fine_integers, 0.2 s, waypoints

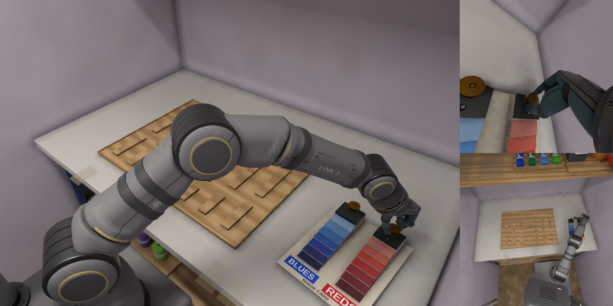R 563 -324 55, 0 1 -100, 81 -58 -1, 9, tips 11 24 104, 13 55 104, 5 37 58. Base. Camera -15 -384 651, 58 53 -62, 65 -76 -4
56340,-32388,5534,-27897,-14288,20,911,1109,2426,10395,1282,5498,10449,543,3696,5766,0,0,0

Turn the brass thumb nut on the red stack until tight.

56350,-32383,5596,-29356,-11192,83,0,1746,5767,8708,1959,2304,8754,541,3691,5562,-6,-12,-1
